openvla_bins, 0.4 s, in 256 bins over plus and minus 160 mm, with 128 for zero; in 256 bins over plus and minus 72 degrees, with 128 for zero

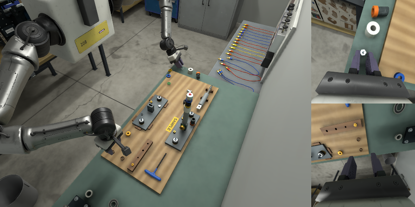R -173 171 744, 0 63 77, -52 66 -54, 40. L 172 -271 1297, 56 69 45, -41 71 -58, 18. Base. Camera 865, -1 -64 -77

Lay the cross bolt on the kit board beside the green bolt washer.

128 128 128 128 128 128 109 128 128 129 128 128 128 0 128 128 128
